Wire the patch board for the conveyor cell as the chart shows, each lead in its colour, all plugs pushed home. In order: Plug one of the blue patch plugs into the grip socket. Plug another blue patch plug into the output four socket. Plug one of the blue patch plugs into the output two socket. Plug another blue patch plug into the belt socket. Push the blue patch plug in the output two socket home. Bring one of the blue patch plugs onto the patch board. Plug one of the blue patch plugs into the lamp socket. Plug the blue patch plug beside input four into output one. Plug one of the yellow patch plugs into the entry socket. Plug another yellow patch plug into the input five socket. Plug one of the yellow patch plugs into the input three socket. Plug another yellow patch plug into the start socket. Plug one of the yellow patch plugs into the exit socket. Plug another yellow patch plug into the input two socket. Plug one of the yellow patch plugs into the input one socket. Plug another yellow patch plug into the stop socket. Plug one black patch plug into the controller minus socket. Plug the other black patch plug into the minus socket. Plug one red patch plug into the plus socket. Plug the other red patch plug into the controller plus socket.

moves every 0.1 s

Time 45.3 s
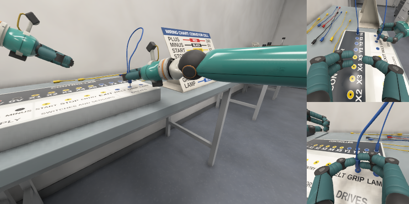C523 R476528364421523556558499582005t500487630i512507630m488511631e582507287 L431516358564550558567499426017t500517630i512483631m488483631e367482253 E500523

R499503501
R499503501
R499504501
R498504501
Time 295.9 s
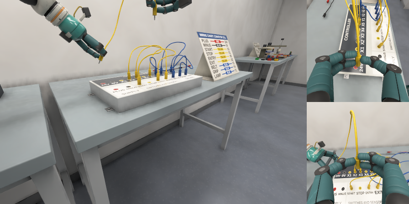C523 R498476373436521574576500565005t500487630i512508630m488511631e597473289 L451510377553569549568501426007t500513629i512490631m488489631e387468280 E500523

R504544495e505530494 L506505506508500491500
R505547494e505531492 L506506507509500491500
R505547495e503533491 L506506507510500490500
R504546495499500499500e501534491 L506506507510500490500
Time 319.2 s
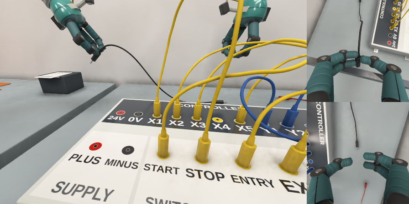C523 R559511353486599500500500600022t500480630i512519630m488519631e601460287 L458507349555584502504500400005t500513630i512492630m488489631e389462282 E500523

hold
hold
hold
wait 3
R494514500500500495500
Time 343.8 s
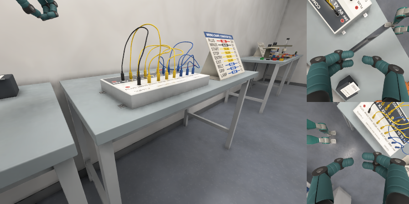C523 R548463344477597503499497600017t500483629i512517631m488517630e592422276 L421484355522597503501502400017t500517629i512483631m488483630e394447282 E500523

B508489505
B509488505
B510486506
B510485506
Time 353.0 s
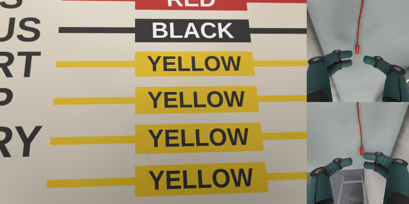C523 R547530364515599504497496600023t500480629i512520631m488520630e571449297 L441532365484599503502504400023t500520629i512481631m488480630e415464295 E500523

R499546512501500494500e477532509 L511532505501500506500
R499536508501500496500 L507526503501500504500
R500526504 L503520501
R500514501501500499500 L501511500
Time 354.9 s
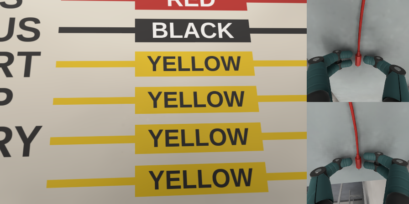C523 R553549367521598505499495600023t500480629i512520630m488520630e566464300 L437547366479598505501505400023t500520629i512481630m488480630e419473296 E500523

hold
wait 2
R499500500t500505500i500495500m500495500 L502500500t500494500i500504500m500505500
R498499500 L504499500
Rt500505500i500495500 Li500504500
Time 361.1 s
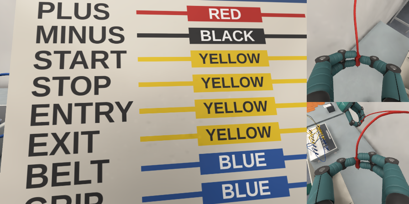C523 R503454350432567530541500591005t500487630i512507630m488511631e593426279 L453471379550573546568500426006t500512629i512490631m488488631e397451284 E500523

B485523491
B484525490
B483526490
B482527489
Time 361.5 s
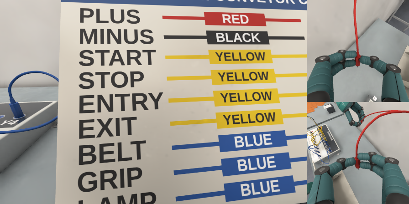C523 R503454350432567530541500591005t500487630i512507630m488511631e593426279 L453471379550573546568500426006t500512629i512490631m488488631e397451284 E500523

B482528489
B481529488
B480530488
B480531487
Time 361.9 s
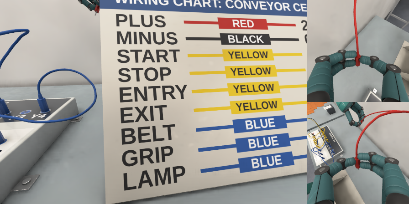C523 R503454350432567530541500591005t500487630i512507630m488511631e593426279 L453471379550573546568500426006t500512629i512490631m488488631e397451284 E500523

B479532487
B479533487
B478534487
B477535486
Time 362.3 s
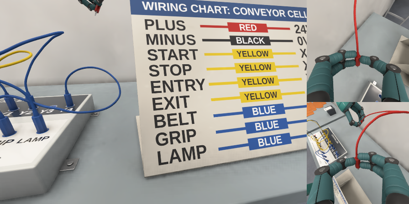C523 R503454350432567530541500591005t500487630i512507630m488511631e593426279 L453471379550573546568500426006t500512629i512490631m488488631e397451285 E500523

B477535485
B477536485
B476537485
B476537485
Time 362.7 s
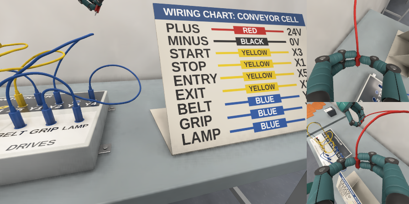C523 R503454350432567530541500591005t500487630i512507630m488511631e593426279 L453471379550573546568500426006t500512629i512490631m488488631e397451284 E500523

B475538485
B475538485
B475539485
B475539484
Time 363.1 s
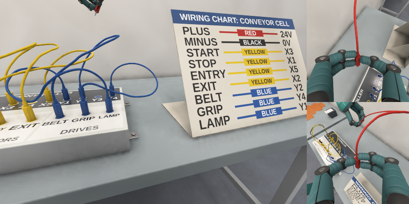C523 R503454350432567531541500591005t500487630i512507630m488511631e593426279 L453471379550573546568500426006t500512629i512490631m488488631e397451285 E500523

B474540484
B474540484
B474540484
B474540483
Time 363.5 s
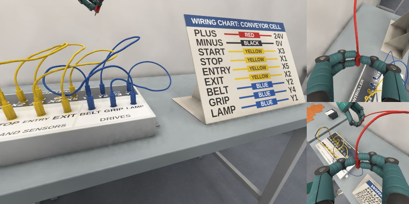C523 R503454350432567531541500591005t500487630i512507630m488511631e593426279 L453471379551573546568500426006t500512629i512490631m488488631e397451285 E500523

B474541483
B473541484
B473541484
B474541484
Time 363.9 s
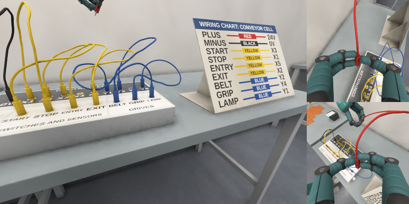C523 R503454350432567531541500591005t500487630i512507630m488511631e593426279 L453471379551573546568500426006t500512629i512490631m488488631e397451285 E500523

B474541484
B474540484
B474540483
B474540483
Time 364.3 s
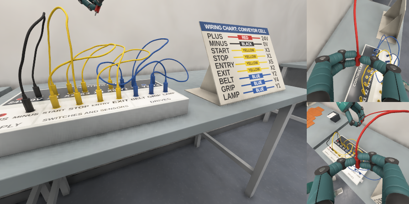C523 R503454350432567531541500591005t500487630i512507630m488511631e593426279 L453471379550573546568500426006t500512629i512490631m488488631e397451285 E500523

B474540484
B474539485
B475539485
B475539484
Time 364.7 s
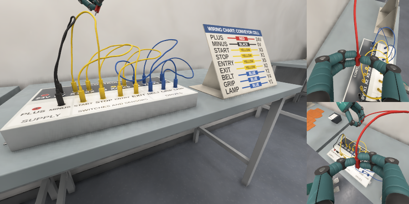C523 R503454350432567531541500591005t500487630i512507630m488511631e593426279 L453471379550573546568500426006t500512629i512490631m488488631e397451285 E500523

B475538484
B476537485
B476537485
B476536485
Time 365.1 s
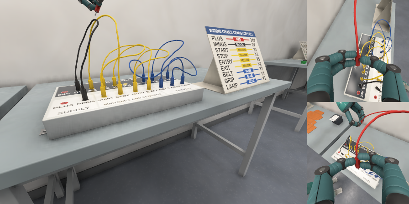C523 R503454350432567531541500591005t500487630i512507630m488511631e593426279 L453471379550573546568500426006t500512629i512490631m488488631e397451285 E500523

B477536486
B478535486
B478534486
B478533487
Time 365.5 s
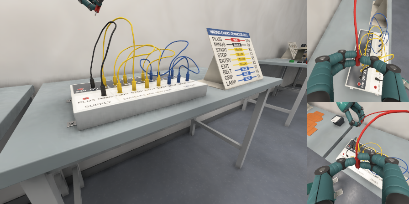C523 R503454350432567531541500591005t500487630i512507630m488511631e593426279 L453471379551573546568500426006t500512629i512490631m488488631e397451285 E500523

B479532487
B480531487
B480530488
B480529489
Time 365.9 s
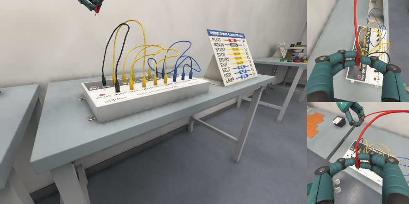C523 R503454350432567531541500591005t500487630i512507630m488511631e593426279 L453471379551573546568500426006t500512629i512490631m488488631e397451285 E500523

B481529489
B483528489
B483526489
R500501501 B484524490
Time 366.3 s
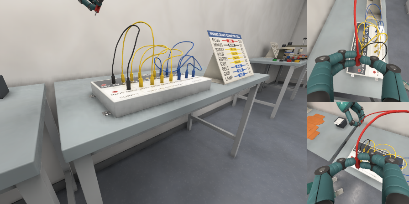C523 R503454350432567531541500591005t500487630i512507630m488511631e593426279 L453471379551573546568500426006t500512629i512490631m488488631e397451285 E500523

B485523490
B485522491
B486522492
B487520492
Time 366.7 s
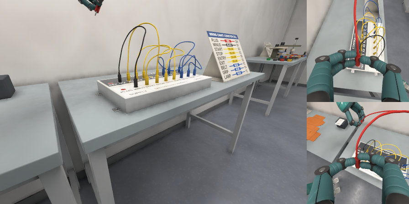C523 R503454350432567531541500591005t500487630i512507630m488511631e593426279 L453471379550573546568500426006t500512629i512490631m488488631e397451285 E500523

B488519492
L501500500500500501500 B488517493
B489516494
B490514494
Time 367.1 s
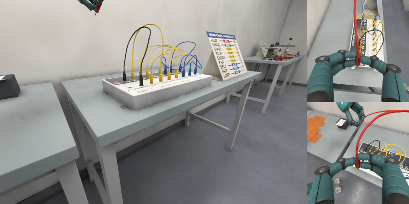C523 R503454350432567531541500591005t500487630i512507630m488511631e593426279 L453471379550573546568500427006t500512629i512490631m488488631e397450285 E500523

B492513495
B493512495
B493510496
B494509496
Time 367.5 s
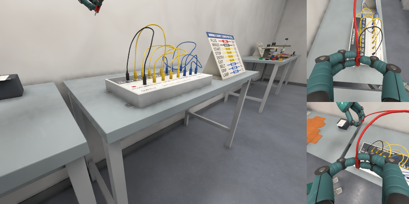C523 R503454350432567530541500591005t500487630i512507630m488511631e593426278 L453471379550573546568500426006t500512629i512490631m488488631e397450284 E500523

B495507497
B496506498
B497504498
B498503499
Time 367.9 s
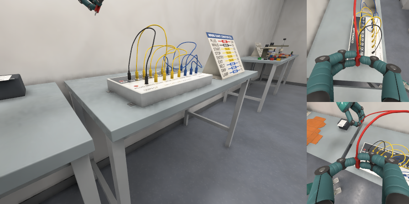C523 R503454350432567531541500591005t500487630i512507630m488511631e593426279 L453471379550573546568500426006t500512629i512490631m488488631e397450285 E500523

hold
hold
L500500501
hold
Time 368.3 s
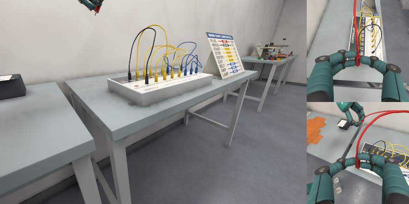C523 R503454350432567531541500591005t500487630i512507630m488511631e593426279 L453471379550573546568500427006t500512629i512490631m488488631e397450285 E500523

hold
hold
hold
Re502508504
Re503515508
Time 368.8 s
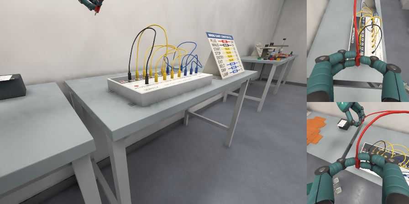C523 R502454350432567531541500591005t500487630i512507630m488511631e593427279 L453471379550573546568500426006t500512629i512490631m488488631e397450285 E500523

Re504519509
Re503519509
Re502518508
Re501518508
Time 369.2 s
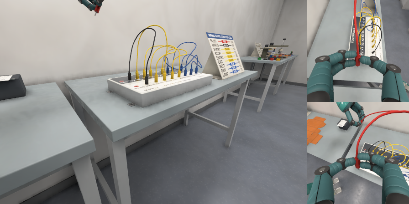C523 R503454350432567531541500591005t500487630i512507630m488511631e594435283 L453471379550573546568500426006t500512629i512490631m488488631e397450285 E500523

Re499518509
Re499519509
Re498520510
hold
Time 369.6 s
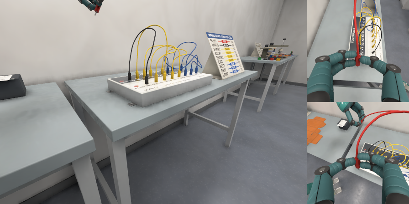C523 R503453350432567531541500591005t500487630i512507630m488511631e594443287 L453471379550573546568500426006t500512629i512490631m488488631e397450285 E500523

hold
hold
hold
hold
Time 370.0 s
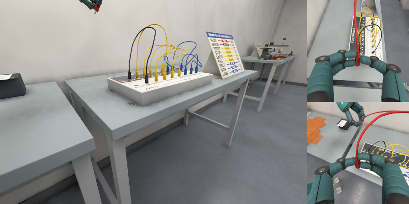C523 R503453350432567531541500591005t500487630i512507630m488511631e594443287 L453470379550573546568500427006t500512629i512490631m488488631e397450285 E500523

hold
R496514502501503503500 L502511500503500497500
R492528505503506506500 L503522500505500495500
R490539508504507507500 L503529501507500493500
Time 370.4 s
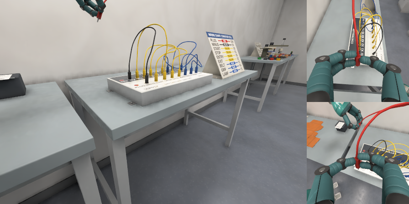C523 R500461352431562537547500588005t500487630i512507630m488511631e596447287 L454477379553568550568501427006t500512629i512490631m488488631e394454284 E500523

R488543508505508508500 L504530501508501492500
R487546508505509509500 L504534501508501491500e484524490
R487546508506509509500e504525502 L505535501509500490500
R487546508506509508500e500529504 L505537501510500490500
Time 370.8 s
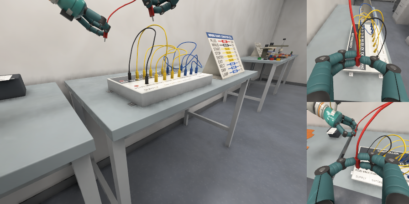C523 R494482355429550551558500581005t500487630i512507630m488511631e599458288 L456493380562553558567501426006t500512629i512490631m488488631e387465280 E500523

R486548508506509508500e496539506 L505539501509500491500
R485544508507509508500 L505535502509500491500
R486546508507509507500 L506536502509501491500
R488545509508510507500 L506533504508500492500
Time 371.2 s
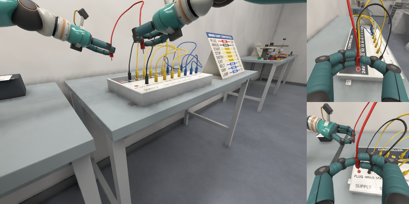C523 R488502359432536564568499573005t500487630i512507630m488511631e596479290 L459508381569536563567502426006t500512629i512490631m488488631e385482277 E500523

R488545510508510507500 L506530505506500494500
R487541511507508506500 L507526505505500495500
R487536512505506504500e475547490 L507522506504500496500
R488528512503504502500e479528495 L508517506
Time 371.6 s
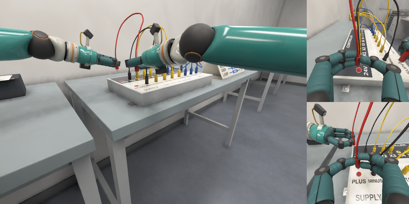C523 R482519364437526573576499566005t500487630i512507630m488511631e586506286 L462519384571527565567503426006t500512629i512490631m488488631e390498276 E500523

R490519511 L507513506
R495510506 L504507504500499500500
hold
hold
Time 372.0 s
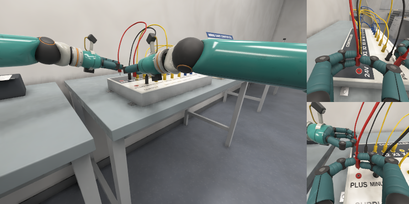C523 R480523366437525574576499565005t500487630i512507630m488511631e581510286 L464521385570527566568503426006t500512629i512490631m488488631e393501277 E500523

hold
hold
R502503498 L501504499
R503506496 L501507497
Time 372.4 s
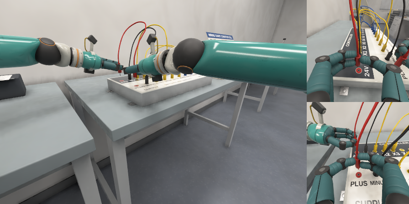C523 R481524365437525574576499565005t500487630i512507630m488511631e582510285 L464522385570527566568503426006t500512629i512490631m488488631e393501277 E500523

R504507495499500500500 L501508496500500499500
R504507496 L501508497
R502508499 L502509500
R499508502 L502509502
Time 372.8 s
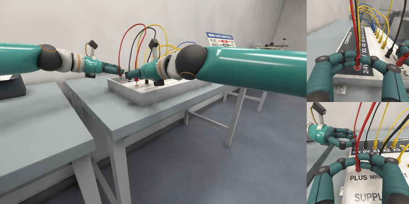C523 R482527364437526574576499565005t500487630i512507630m488511631e583512284 L465526384571526566568502426006t500512629i512490631m488488631e394504276 E500523

R498507502 L502507502
R499504501 L501503501
R500502500 L500502500
R500503500
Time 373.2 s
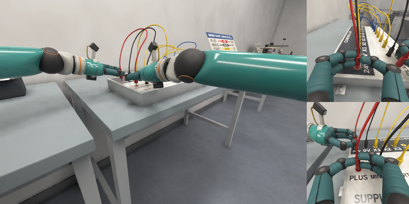C523 R482528365437526574576499565005t500487630i512507630m488511631e582513283 L465528384571526566568502426006t500512629i512490631m488488631e395506276 E500523

L500502500
Lt500481487i500516490
hold
hold
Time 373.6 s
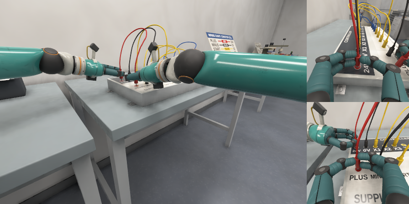C523 R482529365437525574576499565005t500487630i512507630m488511631e582514283 L465528384571526566568502426006t500512630i512490632m488488632e395506276 E500523

R500502500 L500502500
R500504500 L500504500
R500507500 L500506500
R500508500 L500508501
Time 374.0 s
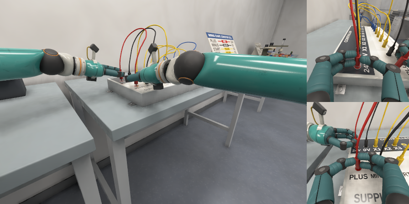C523 R482530365437525574576499565005t500487630i512507630m488511631e581514283 L465529384571526566568502426006t500512630i512490632m488488632e395506276 E500523

R500509500 L500510501
R500510500 L500509500
R500512500 L500511500
R500513500 L500513501
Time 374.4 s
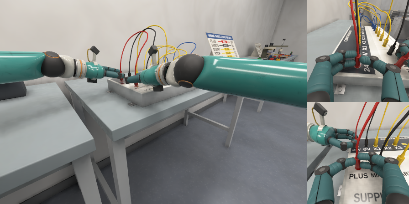C523 R481530365437524574576499565005t500487630i512507630m488511631e581516283 L465530385571525566568503426006t500512630i512490632m488488632e396508276 E500523

R500515500 L500515500
R500513501 L499515500
R500512500 L499512500
hold
hold
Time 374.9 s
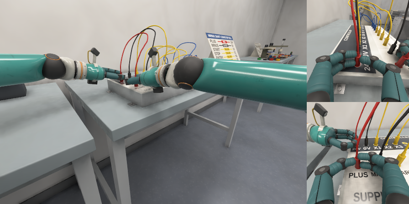C523 R481531365437524574576499565005t500487630i512507630m488512631e580516282 L465531385571525566568503426006t500512630i512490632m488488631e397509276 E500523

R500506500t500518486i500487491m500483490 L500506500t500483487i500514490m500517490
R500502500t500510493i500496496m500492495e502495502 L501501500t500491493i500506494m500509494
R500500500t500499498i500506499m500501498 L501500500t500502499i500497498m500499498
Rt500495500i500509500m500505499 Lt500506500i500493499m500496499
